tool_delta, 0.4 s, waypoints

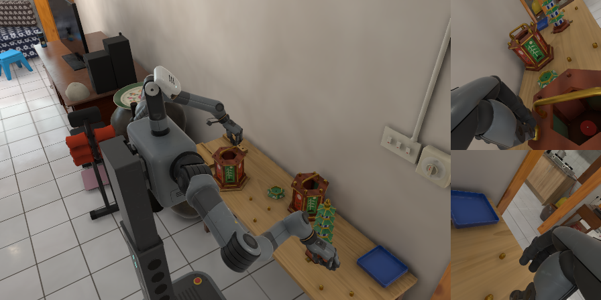R 324 1180 856, 5 100 -1, 89 -5 -46, 38, tips 17 20 123, 26 74 125, 6 74 124, -13 40 67. L 2 1143 1607, 6 100 -2, -88 6 47, 0, tips 16 -41 124, 24 -52 125, 6 -50 124, -13 -41 62. Base. Camera 1345, -3 59 80, 100 4 0

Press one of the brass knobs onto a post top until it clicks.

R504500500500499500499t499501500i500500500m500499500r500500499 L500505516498502500500t501494498i500504499m500501499r500500500 B500500500
